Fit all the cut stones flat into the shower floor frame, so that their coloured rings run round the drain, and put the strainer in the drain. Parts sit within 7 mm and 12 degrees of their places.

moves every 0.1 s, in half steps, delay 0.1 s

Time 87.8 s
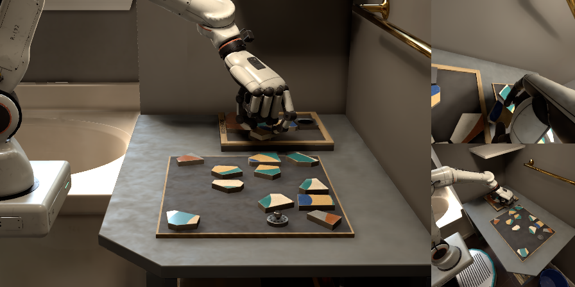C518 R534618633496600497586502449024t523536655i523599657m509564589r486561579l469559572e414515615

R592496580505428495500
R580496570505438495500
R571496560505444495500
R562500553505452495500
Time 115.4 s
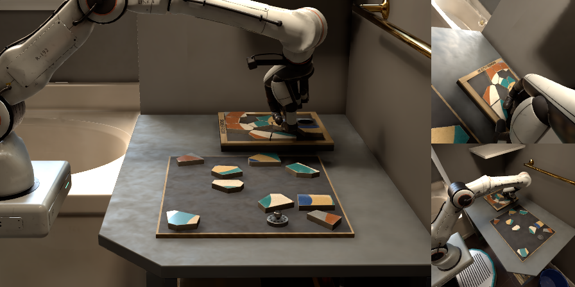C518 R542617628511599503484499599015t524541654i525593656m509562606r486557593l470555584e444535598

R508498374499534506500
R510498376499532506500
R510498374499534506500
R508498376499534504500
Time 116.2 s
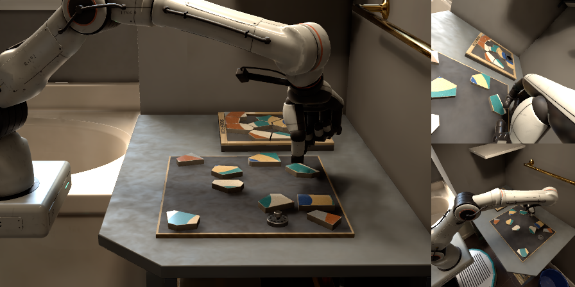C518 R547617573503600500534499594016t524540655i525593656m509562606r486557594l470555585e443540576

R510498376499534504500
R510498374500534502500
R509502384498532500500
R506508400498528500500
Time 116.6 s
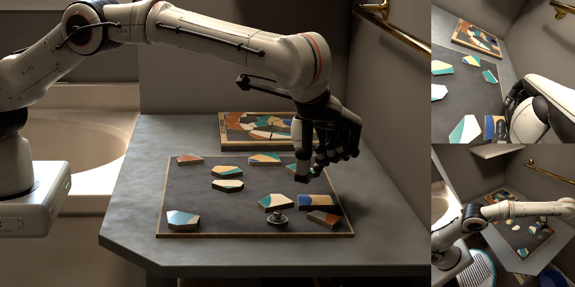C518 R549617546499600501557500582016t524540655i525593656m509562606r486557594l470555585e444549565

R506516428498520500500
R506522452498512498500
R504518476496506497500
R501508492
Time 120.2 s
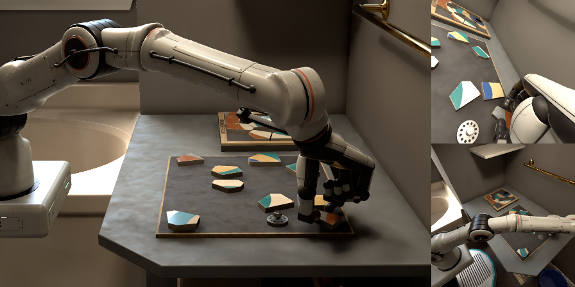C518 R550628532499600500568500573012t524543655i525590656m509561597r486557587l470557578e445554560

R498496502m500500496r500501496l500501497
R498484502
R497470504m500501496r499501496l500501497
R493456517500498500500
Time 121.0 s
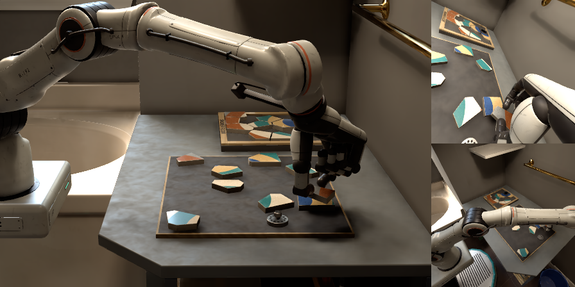C518 R546618545500600500560500580013t524543655i525590656m509564589r486560580l469559573e441543567

R459494625500468502500r500502499
R459498629502468502500
R459496629502468502500
R457498629502468502500
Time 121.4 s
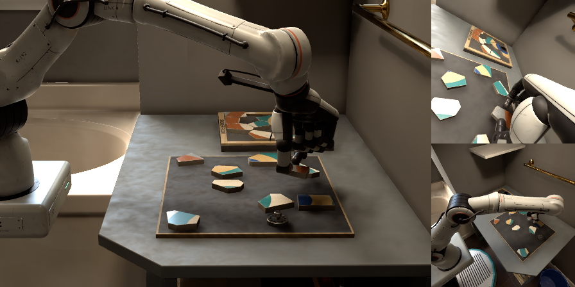C518 R537617572500600499540501592013t524543655i525590656m509564589r486561579l469559572e435532579

R457498629502468502500
R457498629504468503500
R459498629504468503500
R459498629502470502500
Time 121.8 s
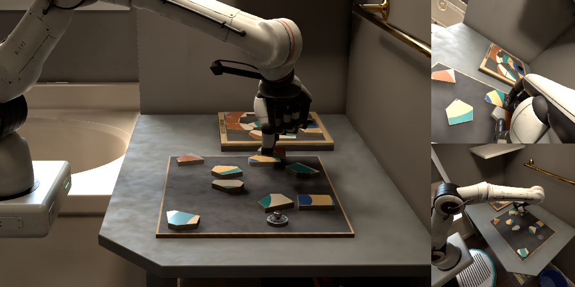C518 R528617599500600499517501599013t524543655i525590656m509564589r486561579l469559572e431525590

R459498627502470502500
R457498629502468502500
R457498627504468503500
R464502610504472501500
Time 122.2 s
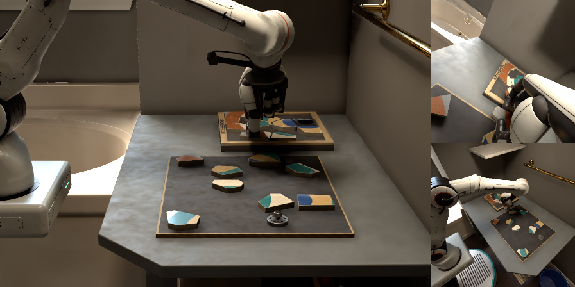C518 R520617627499600499494501600013t524543655i525590656m509564589r486561579l469559572e428522600

R471508589502478500500
R480514562502486500500
R485516540502490500500
R493510517
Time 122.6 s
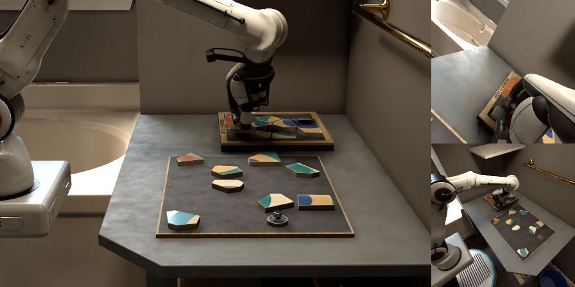C518 R515620641500600499481501598013t524543655i525590656m509564589r486561579l469559572e429522605

hold
R498498498
hold
R498498500502500500500
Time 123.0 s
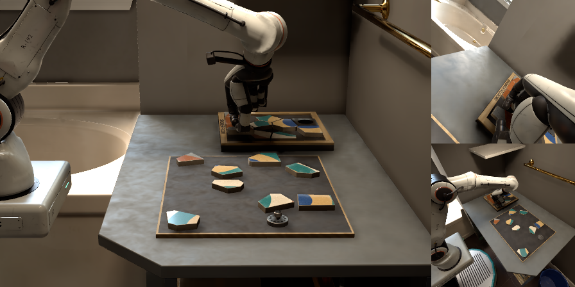C518 R515621642499600499481500598013t524543655i525590656m509564589r486561579l469559572e429523605

R498498500
R498502498
R498508498500498500500
R498514498
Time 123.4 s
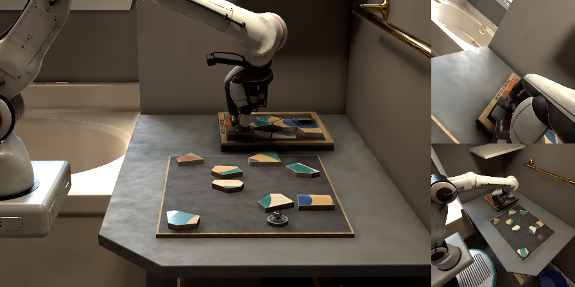C518 R515621642499600500480500598013t524543655i525590656m509564589r486561579l469559572e429523605

R498516498
R498516498
R498510500
R498504500
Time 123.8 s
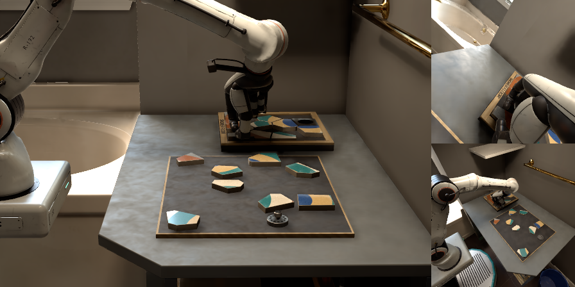C518 R515625642499600500480500598013t524543655i525590656m509564589r486561579l469559572e431524605

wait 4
R498498498
hold
R498498498
R498498498
hold
hold
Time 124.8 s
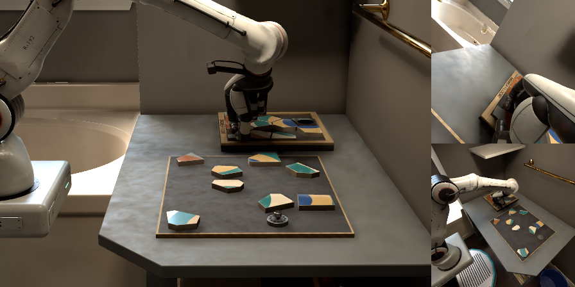C518 R515625642499600500480500598013t524543655i525590656m509564589r486561579l469559572e431524605

Rt501511496i502490496
Rt500504499i501497499
Rt500499500i500501500
Rt500498500
Ri499501500
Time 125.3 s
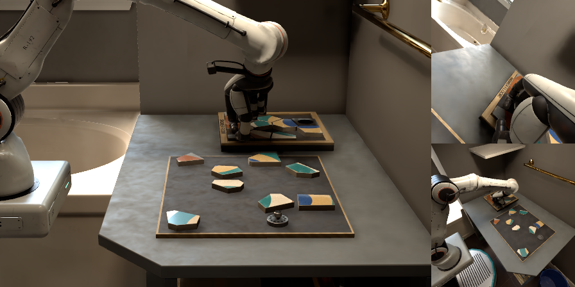C518 R515625642499600500480500598013t524543655i525591657m509564589r486561579l469559572e431524605

Rm500499504r500499502l500499502
Ri500501500m500499508r500500505l501496504
R498494500m500499508r500498505l500499506
R498474500m500500509r500497509l501499504
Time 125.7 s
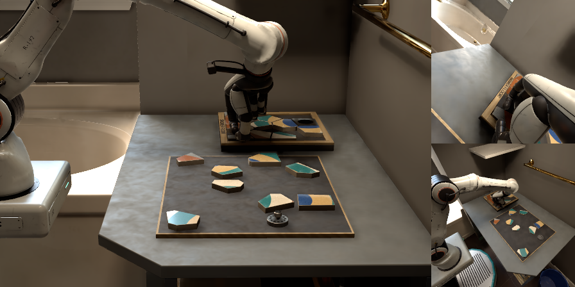C518 R515625642499600500480500598015t524541655i524592657m509563595r486561583l469557575e431524605

R498452500m500499507l501499507
R498444498m500499506r499501505l501498506
R498454498m500500503r500500503
R498472500m500500502r500500503
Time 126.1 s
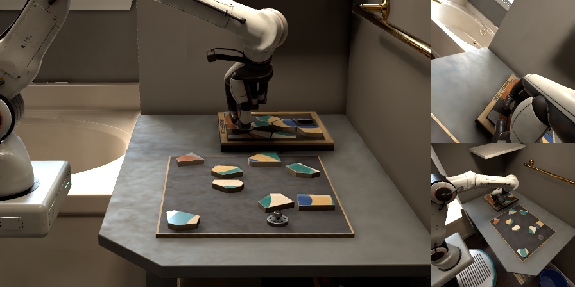C518 R515616642499600500480500598015t524541655i524592657m509562604r486559591l469555583e428522605

R498490500r500499502l501500501
hold
hold
hold
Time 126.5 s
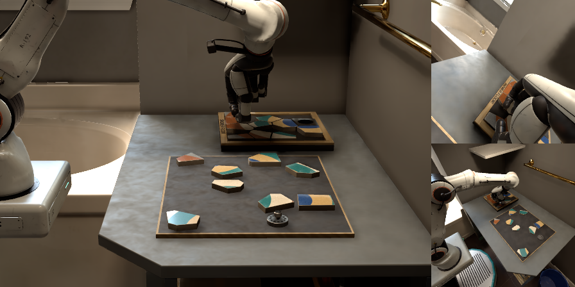C518 R515614642499600500480500598015t524541655i524592657m509562605r486558593l470555584e428522605

Rt500497505i498506507
Rt500482517i497523519
Rt501461522i496543520
Rt499455514i499542511
Rt498465503i501524501
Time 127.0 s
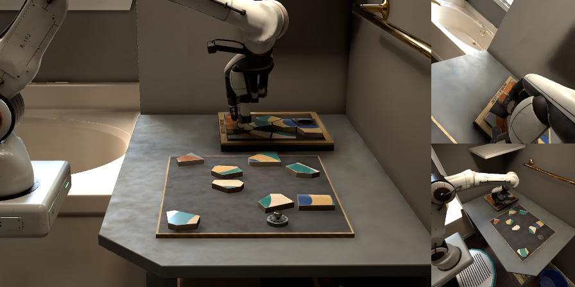C518 R515614642499600500480500598062t525512677i520629679m509562605r486558593l470555584e428522605

Rt497483498i501512498
Rt498492498
hold
hold
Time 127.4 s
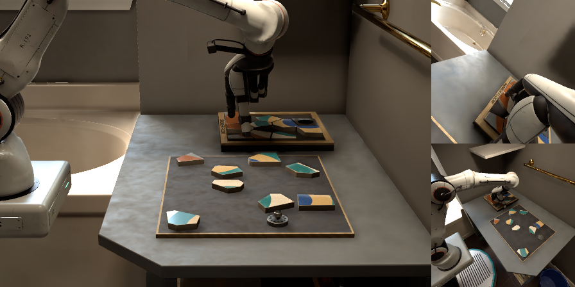C518 R515614642499600500480500598098t522486676i521647676m509562605r486558593l470555584e428522605

R496498497t500501500i500498501
R496498487500508500500t500506502i500488502
R494498473500518500500t500511501i500483501
R492496450502534500500t500515501i500490500
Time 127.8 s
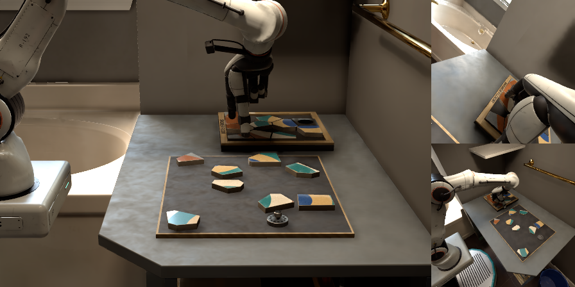C518 R514614639499600500486500599086t522491677i521635680m509562605r486558593l470555584e426520604

R489496429502546500500i500496498
R486498415500556500500t500510499i500495499
R483498408498562498500t500511500i500489500
R483496406498564498500t500511500i500488500
